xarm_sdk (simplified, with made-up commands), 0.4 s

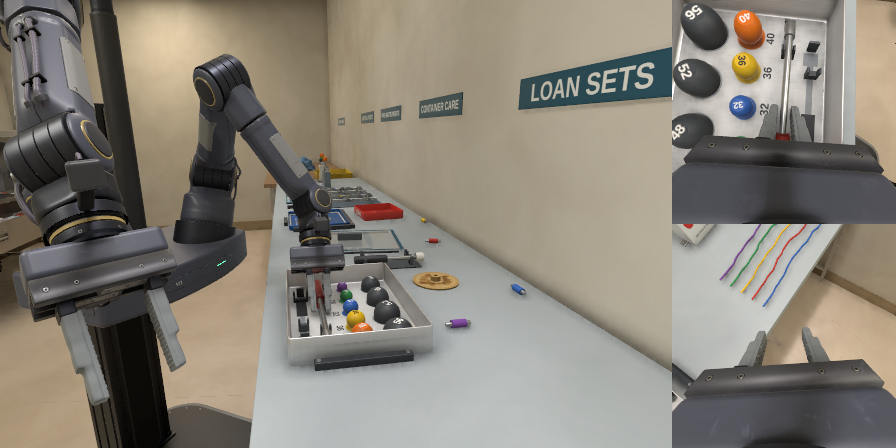R 533 -469 172, 57 -23 -79, -38 -93 0, 51. L 486 -18 22, 28 -48 -83, -86 -51 0, 17. Base. Camera 807 -670 366, -39 89 -24, 92 39 -3
right.set_servo_cartesian([532.7, -468.5, 171.7, -179.8, -38.1, -22.3])
right.set_gripper_position(393)
left.set_servo_cartesian([485.7, -17.6, 22.1, -179.9, -33.9, -59.6])
left.set_gripper_position(133)
base.move(0.0, 0.0, 0.0)

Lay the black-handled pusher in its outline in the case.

right.set_servo_cartesian([532.6, -468.7, 171.9, -179.9, -38.1, -22.3])
left.set_servo_cartesian([485.7, -15.6, 49.3, -179.9, -33.9, -59.6])
base.move(-0.1, 0.0, 0.0)
